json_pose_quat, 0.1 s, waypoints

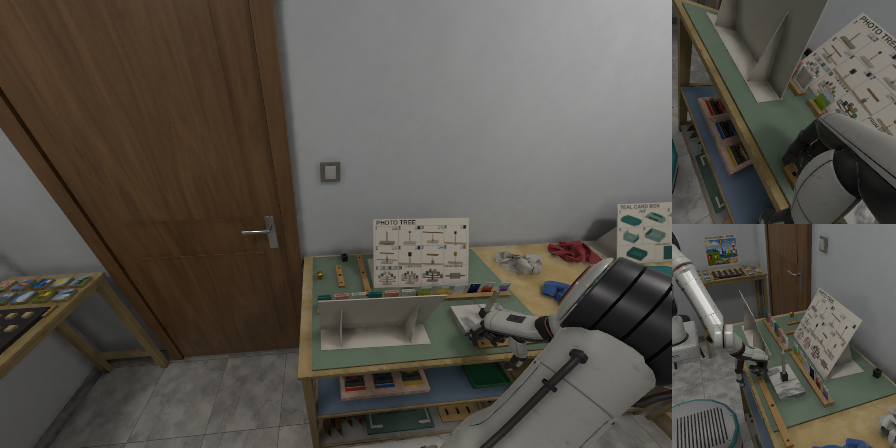R 373 -388 35, -6 -3 -100, 86 51 -7, 49, tips 21 18 176, 21 115 178, 9 62 105, -14 57 94, -30 55 85. Base. Camera 30 146 775, 84 -8 -53, -9 -100 0
{"arm": {"position": [0.373, -0.388, 0.035], "rotation": [0.021, -0.496, -0.867, 0.028], "gripper": 0.049, "thumb": [0.021, 0.018, 0.176], "index": [0.021, 0.115, 0.178], "middle": [0.009, 0.062, 0.105], "ring": [-0.014, 0.057, 0.094], "little": [-0.030, 0.055, 0.085]}, "base": [0.000, 0.000, 0.000]}

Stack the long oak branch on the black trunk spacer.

{"arm": {"position": [0.373, -0.411, 0.035], "rotation": [0.020, -0.498, -0.867, 0.031], "index": [0.021, 0.114, 0.179], "little": [-0.031, 0.056, 0.085]}, "base": [0.000, 0.001, 0.000]}
